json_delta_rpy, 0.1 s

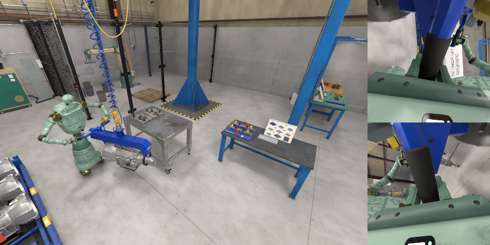R 382 -208 210, 20 94 -27, 46 -33 -82, 33. L 394 210 213, 18 -90 -40, -45 -44 78, 33. Base. Camera 2440 -1539 1616, -27 82 -50, 95 32 0

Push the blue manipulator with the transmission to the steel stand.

{"right": {"grip": 0.00}, "left": {"grip": 0.00}, "base": {"forward": 4.4, "left": -2.3, "turn_left": 0.0}}
